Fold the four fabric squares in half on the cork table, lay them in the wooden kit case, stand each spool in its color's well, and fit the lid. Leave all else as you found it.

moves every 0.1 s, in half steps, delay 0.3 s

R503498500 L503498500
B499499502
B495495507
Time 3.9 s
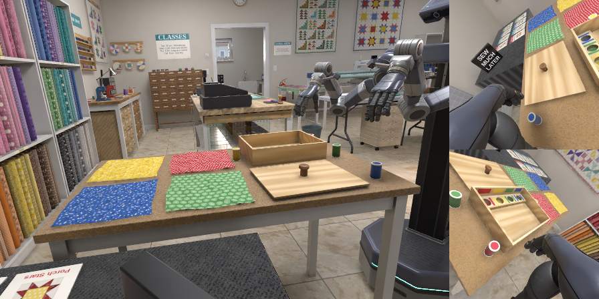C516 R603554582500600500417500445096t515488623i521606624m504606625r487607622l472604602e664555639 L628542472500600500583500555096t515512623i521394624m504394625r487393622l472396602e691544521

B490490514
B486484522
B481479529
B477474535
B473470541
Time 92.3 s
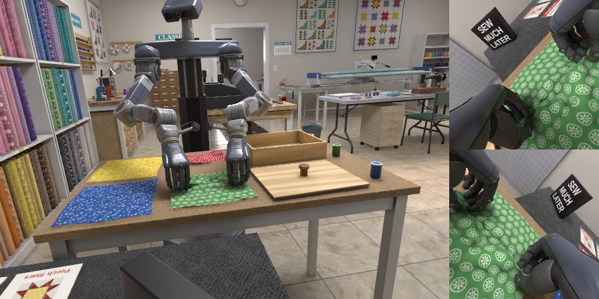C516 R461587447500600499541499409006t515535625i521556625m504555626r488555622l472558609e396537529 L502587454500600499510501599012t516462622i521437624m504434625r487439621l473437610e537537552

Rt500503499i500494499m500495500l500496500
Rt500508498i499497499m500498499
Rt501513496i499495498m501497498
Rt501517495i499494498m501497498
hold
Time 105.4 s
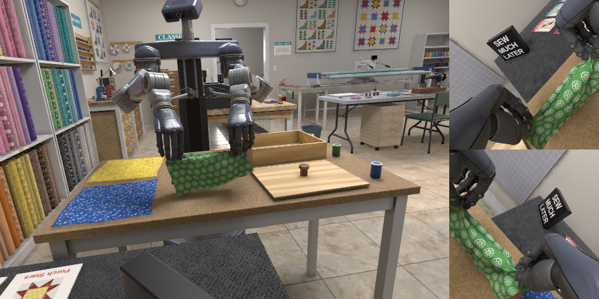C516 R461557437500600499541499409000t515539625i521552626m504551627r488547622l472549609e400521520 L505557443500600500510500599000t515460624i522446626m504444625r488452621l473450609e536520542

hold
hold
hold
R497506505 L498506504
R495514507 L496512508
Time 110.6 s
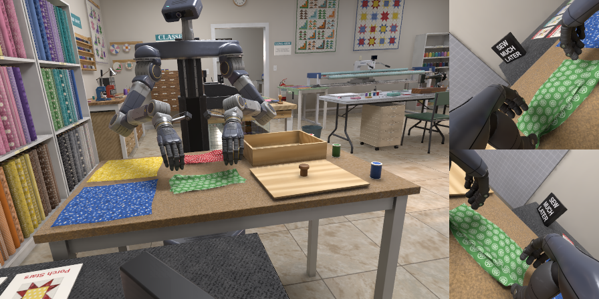C516 R455576467509598481540479411042t515518624i521576625m504575625r487576622l473578609e380551548 L499576474498598480510520597042t515481624i521424625m504424625r488424621l472422609e545551573

R510472471516500507500t500497500i500503500m500503500r500503500l500503500 L501472470517500499500t500503500i500497500m500497500r500497500l500497500
R509476474514500507500 L500476472516500500500
R508480478510500505500 L498480476512500498500i500499500
R504488489 L500488487
R500496497
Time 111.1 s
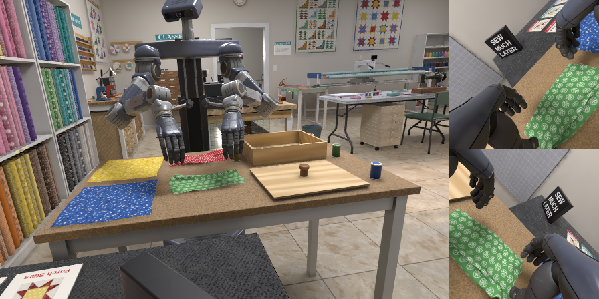C516 R456566461502600496541495409054t515513624i521581625m504581625r487582622l472584609e384540535 L499567467500600496510504599053t515487624i521419625m504419625r488418621l472416609e545540560

R500498503500500500500 L500500503500500500500
L500500503
hold
hold
B500493500
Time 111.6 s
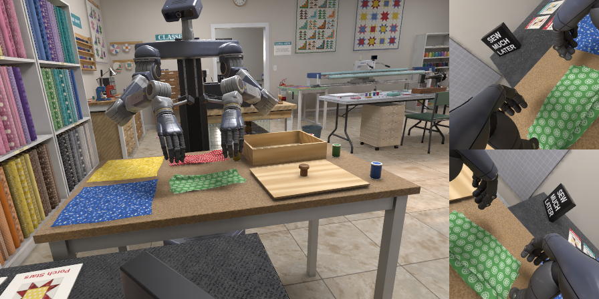C516 R457565458500600499541499409055t515512624i521582625m504582625r487582622l472585609e387536530 L499565465500600500510500600054t515488624i521418625m504418625r488418621l472416609e543535555

B499482500
B499469499
B498458499
B498449499
B498443499
B498439498
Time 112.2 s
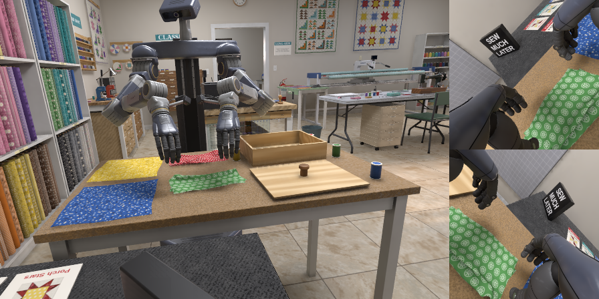C516 R451565458500600499541499409055t515512624i521582625m504582625r487582622l472585609e380536530 L493565464500600500510500600054t515488624i521418625m504418625r488418621l472416609e536535554

B497437498
B497439499
B498443499
B498450499
B498458499
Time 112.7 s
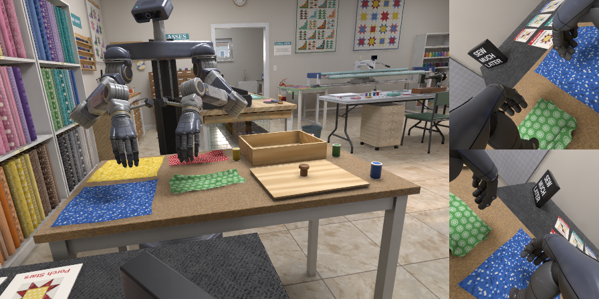C516 R422565454500600499540499408055t515512624i521582625m504582625r487582622l472585609e348536526 L464565460500600500511500599054t515488624i521418625m504418625r488418621l472416609e505535549

B499469499
B499481499
hold
hold
L505498503
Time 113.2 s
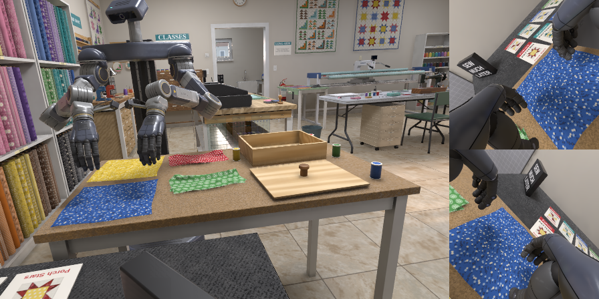C516 R391565450501600499540499408055t515512624i521582625m504582625r487582622l472585609e323536523 L433565456501600500511500599054t515488624i521418625m504418625r488418621l472416609e479535546

hold
hold
hold
hold
hold
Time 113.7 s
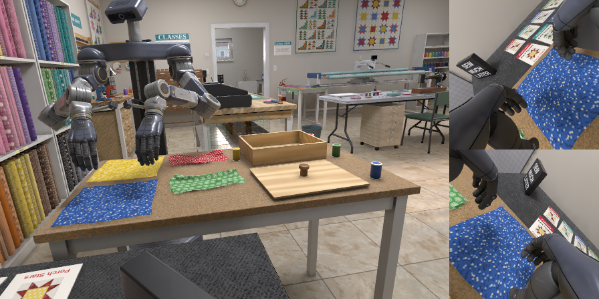C516 R391565451500600499540499408055t515512624i521582625m504582625r487582622l472585609e321536523 L433565456500600500511500599054t515488624i521418625m504418625r488418621l472416609e478535546

R501500502 L501500502
R498506494500502500500 L500506497500498500500
R495512488500504500500l500499500 L499512490500496500500
R493518482500504500500 L500518484500496500500
R492522478500504500500t500501500i500499500m500499500r500499500 L500522482500494500500i500501500l501501500
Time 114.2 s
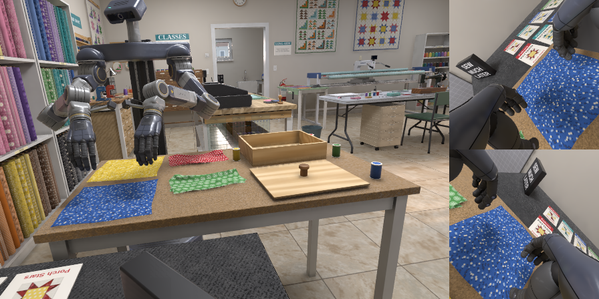C516 R390565450500600499540499408055t515512624i521582625m504582625r487582622l472585609e321536523 L432565456500600500511500599054t515488624i521418625m504418625r488418621l472416609e478535546

R491524477500506500500 L500524479498492501500
R492526475498506501500m500500501 L499524477498492501500m500501500r500501500
R491526474497506500500m500499500 L499526477500494500500
R490528472499508498500t500501500i500499500 L499526477500494500500t500498500i500501500
R490528472500508500500 L502526477499492498500t500499500
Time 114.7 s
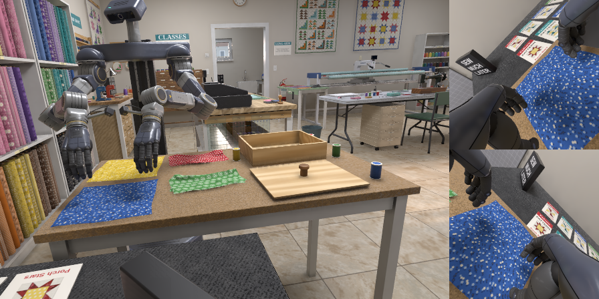C516 R388569446500600499536499407054t515512624i521581625m504582625r487582622l472584609e322536523 L432570452500600500507500600054t515488624i521419625m504418625r488418621l472416609e474535544

R491526474500506500500 L501526476497492500500
R492522475498506501500 L500524479498492501500
R492522478498506501500l500499500 L500522482500494500500l500501500
R493518482499504498500 L500518484500494500500
R494514487499504498500 L501514489
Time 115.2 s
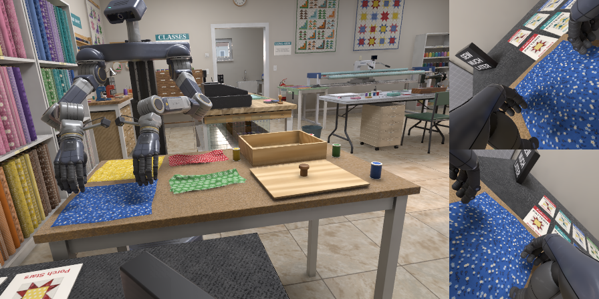C516 R385578437500600499530499405052t515513624i521580625m504581625r487581622l472584609e326536522 L432578444500600500499500600052t515487624i521420625m504419625r488419621l473416609e469534541

R498508494 L500508494
hold
hold
hold
R499504498 L498506504
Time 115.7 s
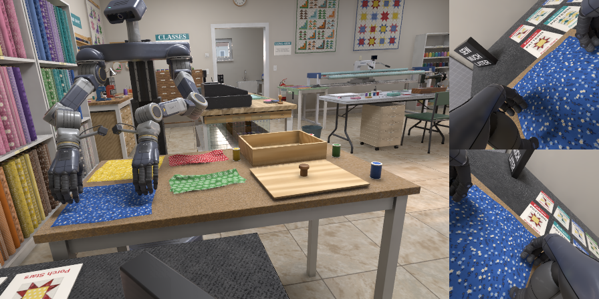C516 R384583432501600499526499403052t515513624i521580625m504581625r487581622l472583610e329535521 L433583440500600500495500600052t515487624i521420625m504419625r488419621l473417609e465533538

R499512496 L497512503497498500500
R500514497 L497516503
R500514500 L498514501
R501510502 L500510503
R500508503 L500506503
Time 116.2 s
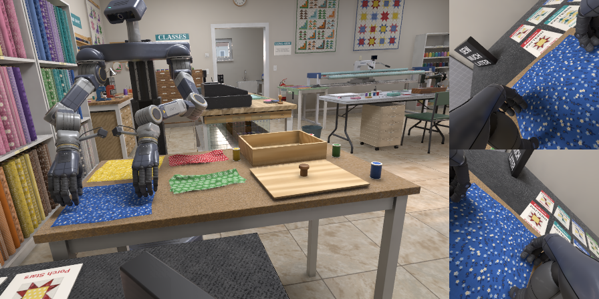C516 R384585431500600499526499403052t515513624i521580625m504581625r487581622l472583610e329535521 L432585440500600499494501600052t515487624i521420625m504419625r488419621l473417609e464534539

L500504503
R500502503
hold
hold
Rt501503500i500499500r500494500l500494500 Lt500497500i500501500r500506500l500505500
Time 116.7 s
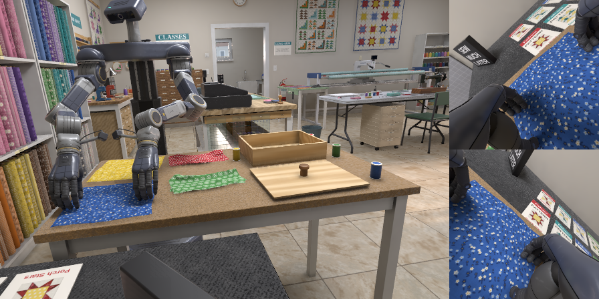C516 R384587431500600498526498403052t515514624i521580625m504581625r487581622l472583610e330536521 L432587440500600499494501600052t515487624i521420625m504419625r488419621l473417609e464535539

Rt501507500i500496500m500498500 Lt500493500i500504500m500502500
Rt501501500i500499500m500500501l500496500 Lt501490500i500505500l500504500
R500502503500500500500t501506500i500498500m500499500r500498500l500499500 Lm500503500r500502500l500502500
Rt500503500i500498500m500497500r500500499l500501500 Lt501491499i500504500m500503500r500503500l500503500
Ri500498500m500499500r500498500l500498500 L503502500t500494500i500502500m500503500r500504500l500503500
Rt501508500i500496500m500498500r500497500 Lt500492499i500503500m500503500r500504500l500504500
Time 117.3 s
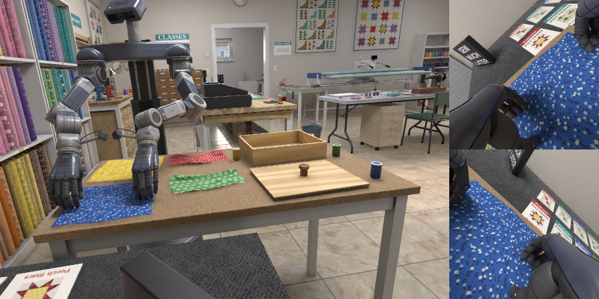C516 R384587431500600499526499403049t515514624i521578625m504580625r487576622l472577610e330536521 L432587440500600499494501600047t515484624i521423625m504421625r488424621l473422609e463535539

Rt501510499i500496500m500498500l500497500 L501502502497500500500t500492499i500503500m500503500r500503500l500503500
Ri500496500r500498500 L501502502t500492499i500504500m500503500r500503500l500503500
R500502500t501510499i500497500m500497500r500498500l500497500 Lt501493499i500504499m500504499r500503500l500503500
Rt501508499i500497499m500496499r500497500l500497500 Li500503499r500503500l500503500
Rt501507499i500497499r500497500l500497500 Lt500495500i500503500m500503500r500503500l500503500
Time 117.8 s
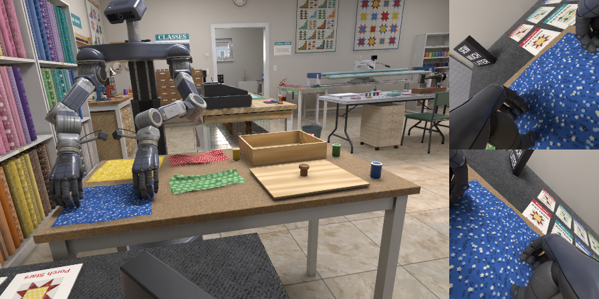C516 R384587431500600499526499403041t515519624i521573625m504577625r487573622l472575610e331536521 L432587440500600498494502600034t515476624i521428625m504426625r488429621l473427609e464535539

Rt500507499i500497500m500496500r500497500l500497500 Lt500496499i500502500
Ri500498500r500497500 Lt500498500i500501500r500502500l500502500
Ri500498500m500498500l500498500 Lt500496499i500502500m500503500r500502500l500503500
Rt500497501i500502501m500501500 Li500502500r500502500
Rt500500501i500500501m500499500r500498500l500498500 Lt500495500i500502500
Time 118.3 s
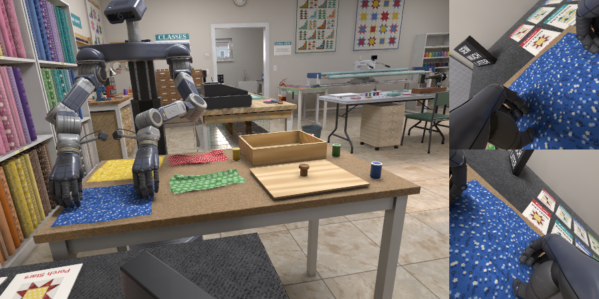C516 R384587431500600499526499403029t515526623i521569625m504572625r487568622l472570610e331536521 L432587440500600498494502600024t515470623i521433625m504430625r488434621l472431609e464535539

Rt500504500i500497500m500498500 Lt500497500i500502500m500502500r500502500l500501500
Rt500505499i500496499m500497500r500498500l500498500 Lt500499500i500501500l500502500
Rt500506499i500496499m500497500r500498500l500497500 Lr500502500l500503500
Rt500504499r500498500 Lt500501500m500501500r500502500
Rt500501500r500498500 Lt500502501
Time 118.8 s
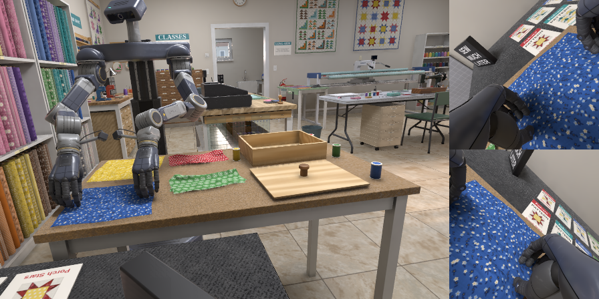C516 R384587431500600499526499403024t515529624i521567625m504570625r487565622l472568610e330536521 L432587440500600498494502600018t516468623i521436625m504433625r488437621l472434609e464535539

Rt500498501i500500501r500498500l501498500
Rt500497501i500501501 Lt499502501i500499501
R500496503m500499500 L500496503r500501500
R500492503r500499500 L501492502
R500490497t500495500i500503500m500502500r500503500l499504500 L500490497t500505501i500497500m500497501r500496501l500496500
R502490493t500491500i500508500m500506500r500510500l500510500 L500490494t500509501i500493500m500493501r500489501l500489500
R502494493t500489500i500510500m500508500r500510500l500513500 L501494492t500511500i500490500m500491500r500490500l500488500
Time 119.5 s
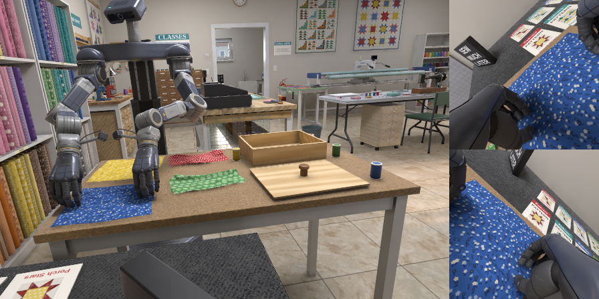C516 R384587431500600499526499403019t515531624i521564625m504568625r487562622l473564610e330536521 L432587440500600498494502600019t515469624i521435625m504434625r488439621l472437609e464535539

R502496493i500508500r500511500l500510499 L502498490t500509500m500493500r500490499l500489500
R502498493 L502498493r500493499
R500500494l500502500 L500500497
R502502499 L500504500r500498500
R501504502 L500504503
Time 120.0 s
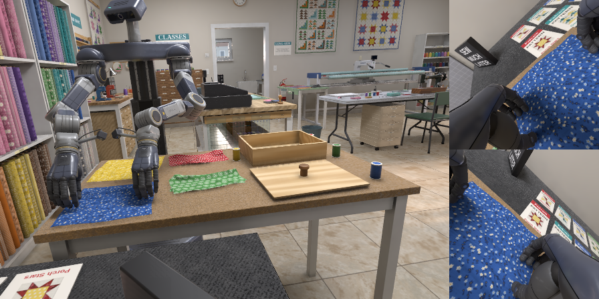C516 R384586429500600499526499403039t515520624i521574625m504575625r487573622l472576609e332534520 L432586438500600498494502600039t515480625i521426626m504426625r488428622l472424609e463533538

R500506503 L500504503
R498506504 L501504502
L500504503
Rt500499501
Rt500498501
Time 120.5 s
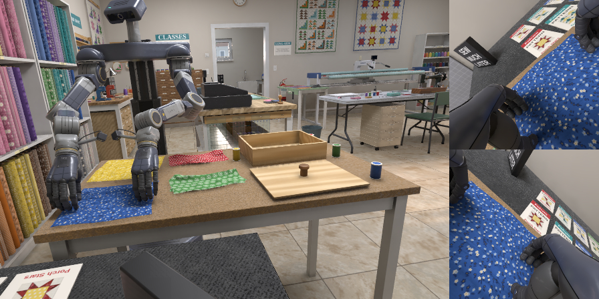C516 R384587428500600499526499403042t515519624i521576625m504576625r487577622l472578609e333534519 L432587437500600498494502600043t515482625i521424626m504424626r488424621l472422609e462533537

hold
Rt500500501r500497500l500497500 Lt500497500i500502500m500501500r500505500l500505500
R500502500t500505500i500498500m500499500r500494500l500494500 L501504502t500498500i500501500r500501500l500501500
Rt500502500i500497500m500497500r500497500l500498500 L503504500r500504500l500504500
R500504500t500505499m500499500r500496500l500497500 L503504497t501493499i500503499m500502499r500505500l500505500
R500504497497500500500t500503499i500497500m500497500r500499500l500499500 Lt501491498i500504499
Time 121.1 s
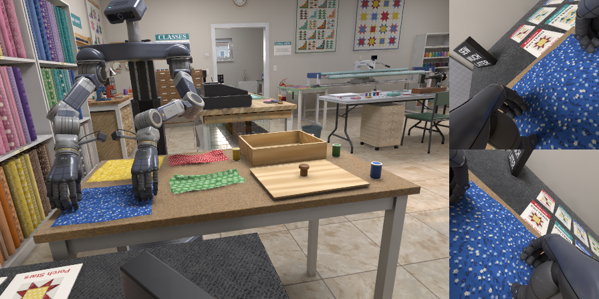C516 R384587428500600499526499403041t515519625i521576625m504576625r487575622l472577609e333534519 L432587437500600498494502600042t515482625i521425626m504425626r488426621l472424609e461533537

Rt500505499i500499500m500500501r500497500l500497500 L502504499t501489498i500504499m500502499
R500502497t500508499i500498500m500499500 L500502497t500493499i500502500m500501500
R500502497t500502500i500499500r500497500l500497500 L502502496t500494499i500502500m500502500
R502502496t500506499i500497499m500498499l500497500 Lt500497500i500501500r500501500l501501500
Rt500500501i500497500m500496500r500500499l500499500 L502502499t500495500i500502500m500502500r500502500l501502500
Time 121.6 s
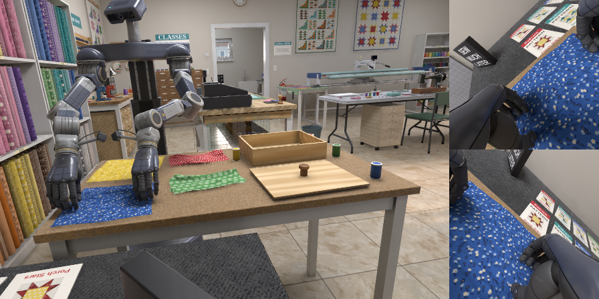C516 R384587427500600498526498403038t515519624i521572625m504573625r487570622l472573609e334533519 L433587436500600498494502600034t515478624i521429625m504427625r488431621l472429609e461532537

R500502497t500504500i500499500m500500501r500499500l500499500 L500500497t500497500i500501500l500502500
R500502497t501509499i500498500m500499500l500499500 L502502496497500500500t500494499i500502500m500502500r500502500l500502500
R500504497t500505499i500496500m500495500r500498500l500498500 Lt500496499r500502500l500502500
R500504497497500500500t500503500r500498500 L502502499t500495499i500502500m500502500
R499502496t500502500i500497501m500495500r500497500l500497500 Lt500498500i500501500
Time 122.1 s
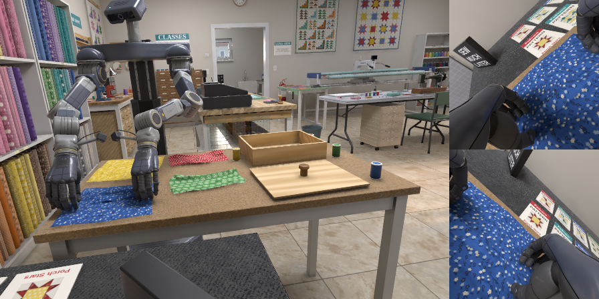C516 R385587426500600498526498403035t515519625i521569625m504570625r487568621l472570610e334533519 L433587435500600498494502600028t515474624i521432625m504430625r488433621l473431609e460532536

R499504496t500506499i500501500m500501500r500496500l500496500 L502500499t500496500i500502500r500501500l500501500
R500504497t500512498i500498499m500500499r500496500l501496500 L502502499t500498500i500501500m500501500r500501500l500501500
R500504497t500506499i500498500m500499500r500495500l501495500 L500502497t500495499i500502500m500502500r500502500l500502500
R499502496t500509499i500496500 L500502497t500497500i500501500l500502500
R499502496t500501500i500498500m500497500r500499500l500500499 L500502497t500495499i500502500
